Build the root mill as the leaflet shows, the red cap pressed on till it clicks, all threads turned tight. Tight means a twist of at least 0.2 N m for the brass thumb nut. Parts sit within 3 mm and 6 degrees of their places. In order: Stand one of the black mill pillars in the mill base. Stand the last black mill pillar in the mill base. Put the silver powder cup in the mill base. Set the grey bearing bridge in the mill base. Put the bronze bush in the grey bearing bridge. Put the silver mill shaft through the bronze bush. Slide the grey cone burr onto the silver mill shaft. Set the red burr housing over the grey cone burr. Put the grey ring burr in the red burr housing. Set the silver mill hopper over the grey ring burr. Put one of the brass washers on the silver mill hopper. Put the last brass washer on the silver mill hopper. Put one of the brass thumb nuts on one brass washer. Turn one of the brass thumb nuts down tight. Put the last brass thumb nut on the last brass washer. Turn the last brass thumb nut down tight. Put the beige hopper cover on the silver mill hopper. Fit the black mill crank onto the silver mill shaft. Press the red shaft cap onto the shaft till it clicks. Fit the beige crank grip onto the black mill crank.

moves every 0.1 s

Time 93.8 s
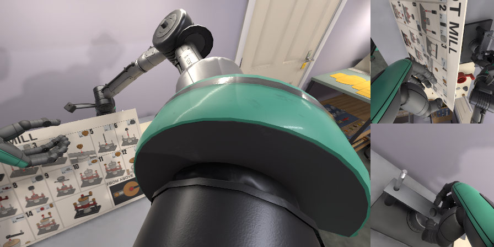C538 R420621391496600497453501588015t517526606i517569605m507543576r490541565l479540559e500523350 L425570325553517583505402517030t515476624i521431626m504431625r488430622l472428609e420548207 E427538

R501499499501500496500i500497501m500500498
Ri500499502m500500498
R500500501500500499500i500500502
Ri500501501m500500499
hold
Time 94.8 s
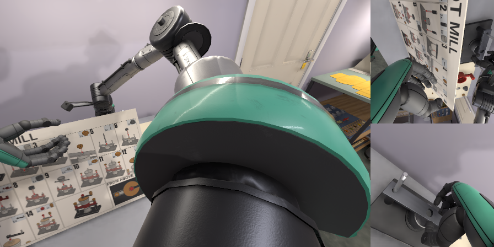C538 R420618391500600497453502588022t516521606i517573607m507543574r490541566l479539560e498522350 L425570325553517583505402517030t515476624i521431626m504431625r488430622l472428609e419548208 E427538

R501489500t500498500
R501492500
hold
hold
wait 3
Rt500498504i500504506m499500504
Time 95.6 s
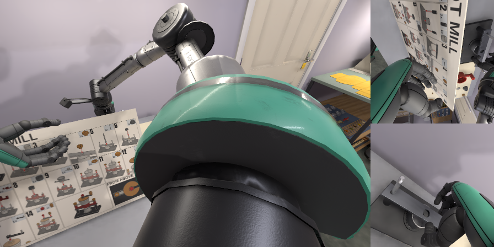C538 R420616391500600497453502588024t517520607i516574608m507543574r490541566l479539560e500520350 L425570325553517583505402517030t515476624i521431626m504431625r488430622l472428609e419548208 E427538

Rt502490513i501514515m499502521
Rt500480517i503524516m498522542
Rt498473511i506522509m500555543
Rt499479503i506515501m501553526
Rt499489499m502538507
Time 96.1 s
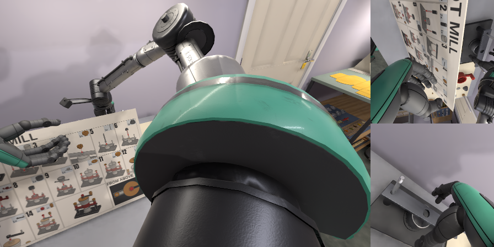C538 R420616391500600497453502588094t516490624i522604624m506595626r490541566l479539560e500520350 L425570325553517583505402517030t515476624i521431626m504431625r488430622l472428609e419548208 E427538

Rt499496499m501517500
Ri501502500
hold
hold
hold
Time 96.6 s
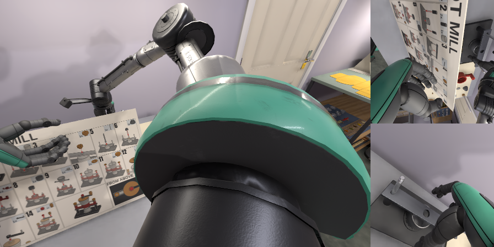C538 R420616391500600497453502588096t515488623i524606624m506607625r490541566l479539560e500520350 L425570325553517583505402517030t515476624i521431626m504431625r488430622l472428609e419548208 E427538

R505497499t500507501i500497501m500497500
R510495499500498500500t500513501i500492501m500491500
R515493498500493500500t500515501i500489501m500488500
R518491497500487500500t500513500i500488500m500488500e532501505
R521490497501484500500t500513500i500488500m500488500e538505505
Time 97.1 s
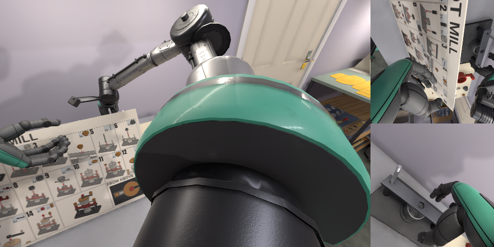C538 R426613390501600498442502582071t515506624i524592625m506592625r490541566l479539560e509521352 L425570325553517583505402517030t515476624i521431626m504431625r488430622l472428609e419549208 E427538

R523490497501482500500t500514500i500488500m500488500e542511504
R524492496500482500500t500513500i500488500m500488500e542510501
R523493494499481500500t500505500i500488500m500488500e532498497
R523494493499481500500t500502500i500494500m500493500
R524495495500481499500t500502500i500495500m500495500
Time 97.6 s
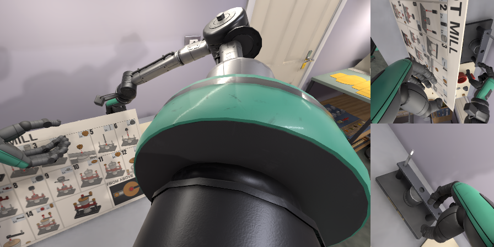C538 R438610387501600498419501558042t515519624i524575626m506575625r490541566l479539560e527521351 L425570325553517583505402517030t515476624i521431626m504431625r488430622l472428609e419549208 E427538

R525496496500482499500i500497500m500497500
R526498497500482500500t500501500
R527499497500482500500t500506499i500496499m500496499r500500498l500500498
R526500497500482500500t500501500i500499500m500499500r500499500l500500499
R524503497500482500500r500500501l500500501
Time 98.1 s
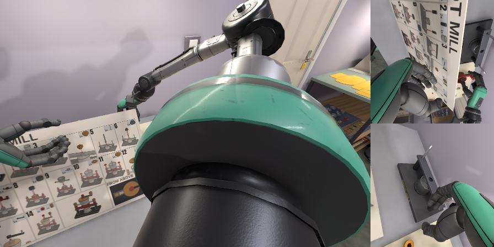C538 R450609385501600499404501529034t515523624i524571625m506571625r490540565l479539559e537516348 L425570325553517583505402517030t515476624i521431626m504431625r488430622l472428609e419549208 E427538

R522505498500483500500l500500501
R520507499500484500500
R518510500500484500500
R517514502500483500500
R516517503500482500500
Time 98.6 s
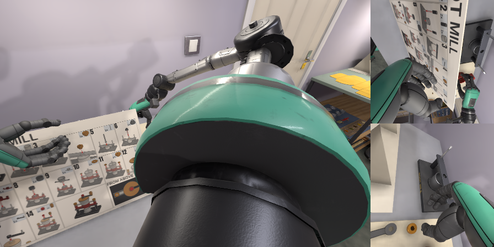C538 R460614385500600500400500500036t515521624i524572625m506572625r490540566l478539560e544523347 L425570326553517583505402517030t515476624i521431626m504431625r488430622l472428609e419549208 E427538

R514520503500481500500
R512521502500482500500
R509522501500484500500
R507523501500486500500
R504520501
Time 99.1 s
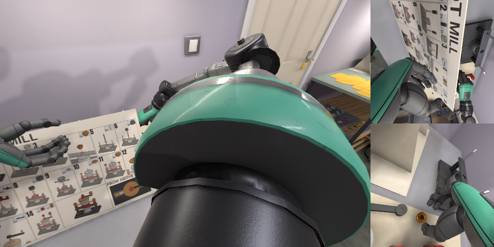C538 R465626386500600500404500472036t515521624i524572625m506572625r490540566l478539560e541532350 L425570325553517583505402517030t515476624i521431626m504431625r488430622l472428609e419549208 E427538

R502516501500497500500
R501509501
hold
hold
hold
R499501500
